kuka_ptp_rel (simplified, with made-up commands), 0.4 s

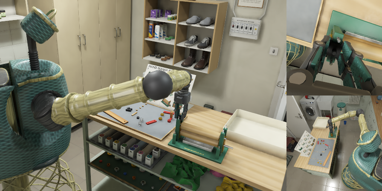R joints 125 43 49 98 -67 -73 13, 776 -273 178, 1 -1 -100, 50 -87 1, 28. Torso joints 628. Base. Camera -106 -1324 908, 46 78 -41, 87 -49 4

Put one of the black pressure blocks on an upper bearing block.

PTP_REL {A1 -0.93, A2 -0.17, A3 -0.93, A4 0.50, A5 -0.77, A6 1.79, A7 0.45}
GRIP(18.9)
